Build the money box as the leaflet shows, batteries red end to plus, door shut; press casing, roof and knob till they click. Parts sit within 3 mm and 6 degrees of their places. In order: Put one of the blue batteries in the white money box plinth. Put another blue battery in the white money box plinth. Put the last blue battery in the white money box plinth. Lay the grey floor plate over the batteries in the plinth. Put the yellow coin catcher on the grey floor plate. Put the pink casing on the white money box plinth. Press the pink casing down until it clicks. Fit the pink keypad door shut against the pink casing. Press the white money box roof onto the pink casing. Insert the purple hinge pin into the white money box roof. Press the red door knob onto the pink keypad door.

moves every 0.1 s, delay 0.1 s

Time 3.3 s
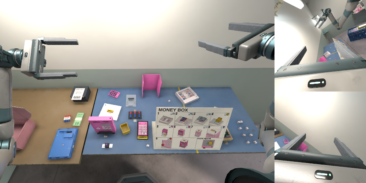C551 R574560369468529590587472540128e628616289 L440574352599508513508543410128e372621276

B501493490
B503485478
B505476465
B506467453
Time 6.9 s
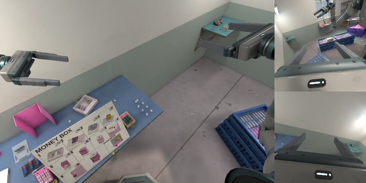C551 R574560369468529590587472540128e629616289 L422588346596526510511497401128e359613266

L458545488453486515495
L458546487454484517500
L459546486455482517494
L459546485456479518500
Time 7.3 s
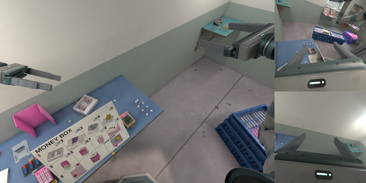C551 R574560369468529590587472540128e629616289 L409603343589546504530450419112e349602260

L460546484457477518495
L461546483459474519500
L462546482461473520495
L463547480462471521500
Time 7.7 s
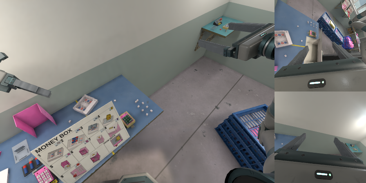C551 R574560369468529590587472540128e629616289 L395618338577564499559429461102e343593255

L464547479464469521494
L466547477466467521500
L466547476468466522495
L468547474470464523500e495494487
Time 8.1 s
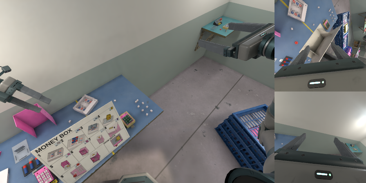C551 R574560369468529590587472540128e629616289 L384634331561579494579440514091e339587251

L469546473472463524495
L471546471475461524500
L472546470477460524494
L473546468480459525500
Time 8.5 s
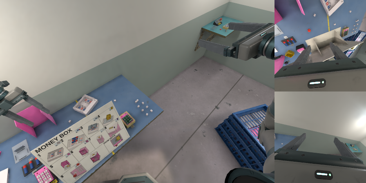C551 R574560369468529590587472540128e629615289 L373649323542590489574473562080e338585246

L474545468482459525495
L476545467485458526500
L477544466487457526496
L478544465490457527500
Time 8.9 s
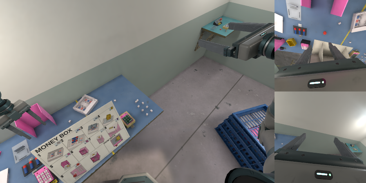C551 R574560369468529590587472540128e629615289 L365665313522596485540506592071e336583241

L479543465492457527500
L479543465495456528500
L480543465497456528500
L481544465500457528500
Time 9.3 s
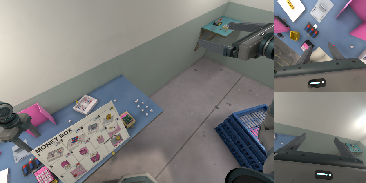C551 R574560369468529590587472540128e629615289 L357679302500598481488519597071e336585237

L481545465502460527500
L482544468503466523500
L484541471503473519500
L488533478502482513500
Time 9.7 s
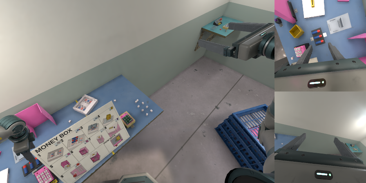C551 R574560369468529590587472540128e629615289 L351694291480596478444507582071e338591234

L492524485502490508500
L496513492501495504500
L498506495
hold
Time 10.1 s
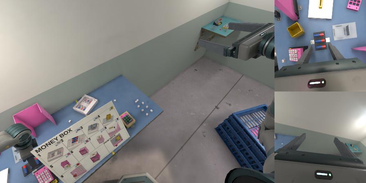C551 R574560370468529590587472540128e629615289 L348702286474594477433500575071e340596233

L500500499
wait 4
L501498499
hold
hold
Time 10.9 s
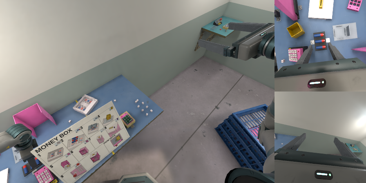C551 R574560369468529590587472540128e629615289 L348702286474594477433500574071e341596233

hold
L501500500
L502503501500501499500
L502508501
L502512500501501499500
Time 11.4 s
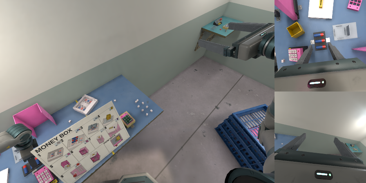C551 R574560369468529590587472540128e629615289 L348703287475594477433500575071e341597233

L500515499
L498515497
L498511497
L499507497
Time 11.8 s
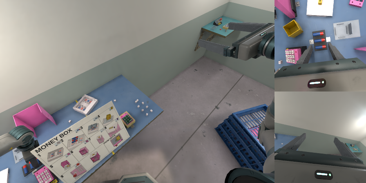C551 R574560369468529590587472540128e629615289 L348708286475594478434500575071e342599233

hold
L500501499
hold
L500499499500500500469
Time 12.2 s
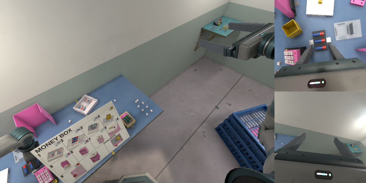C551 R574560369468529590587472540128e629615289 L348709286475594478434500575071e342600233

hold
hold
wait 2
L501497500
L501493500
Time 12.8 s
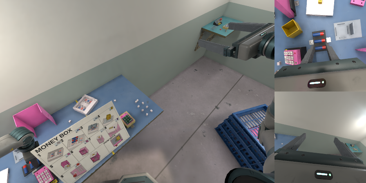C551 R574560369468529590587472540128e629615289 L348709286475594478434500575049e342600233

L501485500
L500478499
L500476498
L501479498
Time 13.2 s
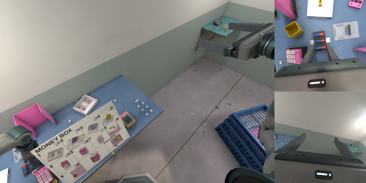C551 R574560369468529590587472540128e629615289 L348705286475594478434500575049e341598232

hold
L500493499
hold
hold
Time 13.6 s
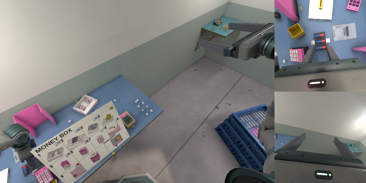C551 R574560370468529590587472540128e629615289 L348701286475594478434500575049e340594232

hold
L502494503500501500500
L505489509500502500500
L511482521500506500500
L517477533500510500500
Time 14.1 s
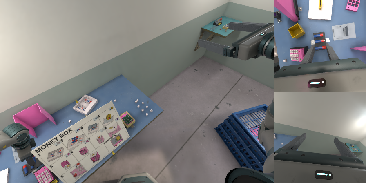C551 R574560370468529590587472540128e629615289 L348699287475594478435500576049e340594232

L524475548500515501500
L529476559500519501500
L533480567500523501500
L535485571500524500500
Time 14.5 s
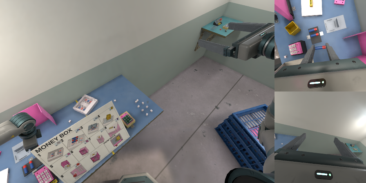C551 R574560370468529590587472540128e629615289 L355692301472594482446500584049e342599240

L535489573501525500500
L536492573501525500500
L536495573501525501500
L537498573501525501500
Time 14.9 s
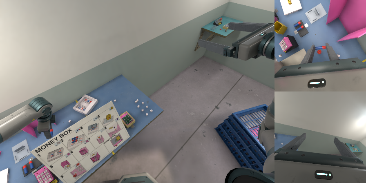C551 R574560369468530590587472540128e629615289 L366688324468594490471501596049e351607256

L537500574501524501500e535510557
L537502573501525500500
L537505574501525500500
L537508573501525500500
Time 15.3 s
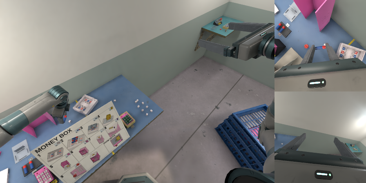C551 R574560369468530590587472540128e628615289 L378688348466594499498501600049e362612274

L536513571501524500500
L535518568501523500500
L531523559502520500500
L525525549502516500500
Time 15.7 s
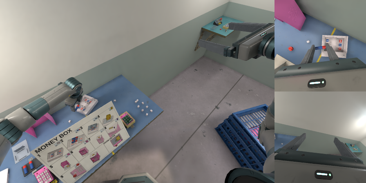C551 R574560369468530590587472540128e628615289 L390692371467594507525501597049e376613291

L517522533502511500500
L510518520501507499500
L505512509
hold
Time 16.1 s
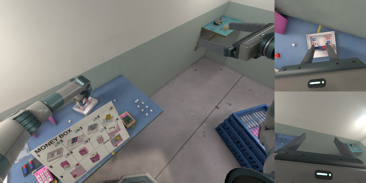C551 R574560369468529590587472540128e628615288 L397700385468594513540501592049e387614299

hold
hold
hold
hold
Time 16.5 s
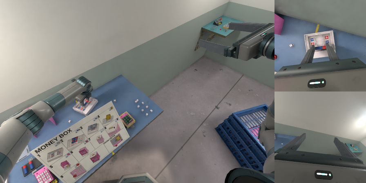C551 R574560369468529590587472540128e628615289 L397702386469594514541500591049e389614300

hold
hold
L498499498
hold
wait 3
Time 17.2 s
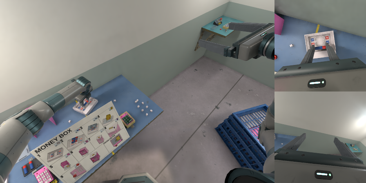C551 R574560369468529590587472540128e628615289 L397702386469594514541500591049e389614300

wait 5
L500502499
L500504499
L501509498
L501512498501500501500
L500513498
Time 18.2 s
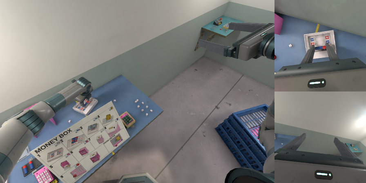C551 R574560369468529590587472540128e628615289 L397704386469594514541500591049e389615300

L500511499
L500508499
L500505499
hold
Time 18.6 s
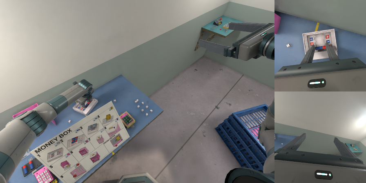C551 R574560369468529590587472540128e628615289 L397708386469594514541500591049e391616300

hold
hold
L500500499500500500511
hold
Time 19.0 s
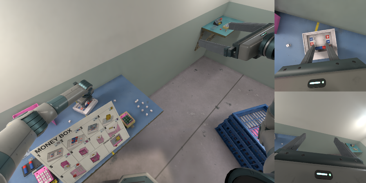C551 R574560369468529590587472540128e628615289 L397708386468594514541500591050e392617300

hold
hold
L499496498
L499492498
L497484493499502499500
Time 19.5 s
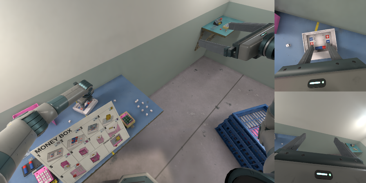C551 R574560369468529590587472540128e628615289 L397708386468594514541500591060e392617300

L493475487498505499500
L486468474496511499500
L478465460493518499500
L472468446490526499500
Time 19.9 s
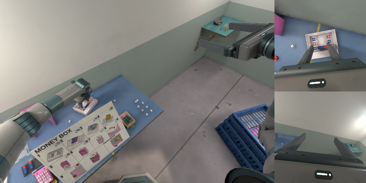C551 R574560369468529590587472540128e628615288 L395702382470594514545501589060e385615297

L467474436488533499500
L464481430487537498503
L463486427487539498500
L463490426487540497500
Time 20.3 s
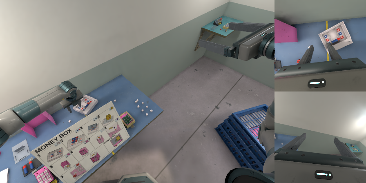C551 R574560369468529590587472540128e628615289 L386692364475596513572510569063e364607283

L463494425487540497500
L463496425488540497503
L463498425489540496500
L463499425490540496500
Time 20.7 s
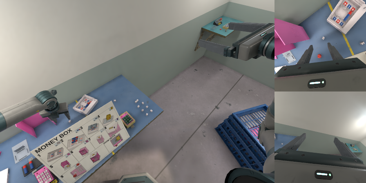C551 R574560369468529590587472540128e629615289 L374690341482598509594515529066e347596264

L462501425491540495500
L463503425492541495503
L463505426493541495500
L464509427494540495500
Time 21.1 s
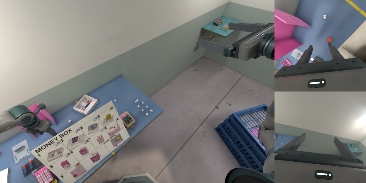C551 R574560369468529590587472540128e629615289 L362690317490599505598511483069e337583246

L464514429495539495500
L466519434495536495500
L471523442496531496500
L478523456498523497500
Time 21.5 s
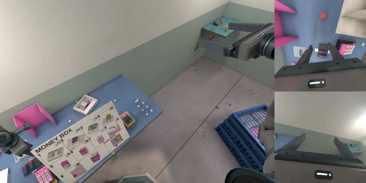C551 R574560370468529590587472540128e629616289 L350695294497600502581504442069e333571232

L485520470499514498500
L492514483499507499500
L497507492
L500503496
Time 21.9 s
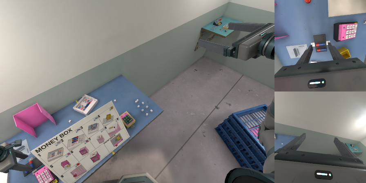C551 R574560370468529590587472540128e629615289 L344702283500600500567500426069e332569229

hold
hold
hold
hold
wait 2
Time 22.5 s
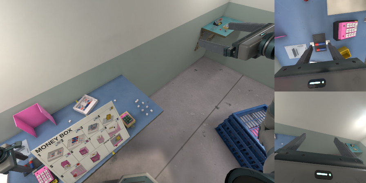C551 R574560370468529590587472540128e629615289 L343703282500600499567499426069e332570229

L502499500
hold
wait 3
L500503499
L500509499501501500500
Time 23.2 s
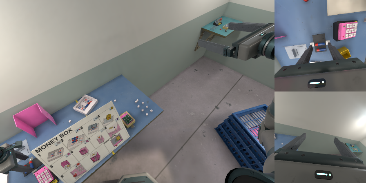C551 R574560370468529590587472540128e629615289 L344703282500600499567499426069e332570229

L500516499
L500519500501501500500
L499517500e503512509
L500511500
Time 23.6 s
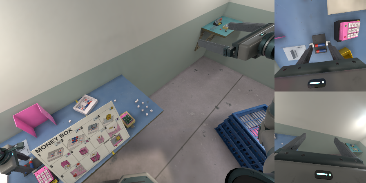C551 R574560370468529590587472540128e629615289 L343707282500600500566500425069e333573230

L500505500
hold
hold
L500499499500500500471
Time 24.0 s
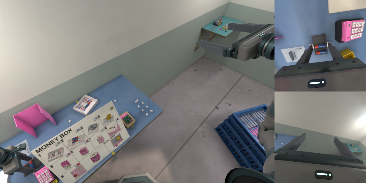C551 R574560370468529590587472540128e628616289 L343711282500600500566500425069e334575232

hold
hold
hold
hold
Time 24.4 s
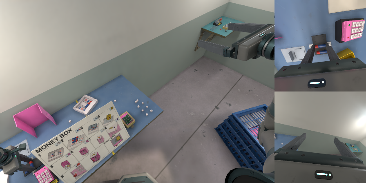C551 R574560370468529590587472540128e628616289 L343711282500600500566500425049e334575232

L501497500
L501493500
L501485500
L501478499
L501476499
